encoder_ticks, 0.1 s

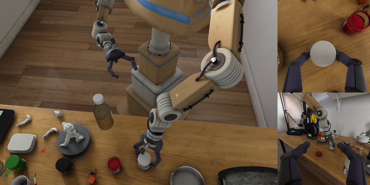R joints 16 13 -48 90 -29 9 108, 339 109 219, 23 97 0, 97 -23 0, 74, tips 0 -46 146, 0 45 147. L joints 77 40 -124 73 -31 -17 -131, 501 408 40, 41 11 -91, 26 -97 0, 46, tips 0 30 146, 0 -32 146. Torso joints 638. Camera 682 577 882, -38 -43 -82, -74 67 0
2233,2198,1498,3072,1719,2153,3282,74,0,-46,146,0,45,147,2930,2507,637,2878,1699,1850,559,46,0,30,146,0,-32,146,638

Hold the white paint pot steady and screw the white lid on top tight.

2233,2198,1498,3072,1719,2152,3282,74,0,-46,146,0,45,147,2931,2508,637,2879,1697,1851,559,31,0,8,139,0,2,134,638
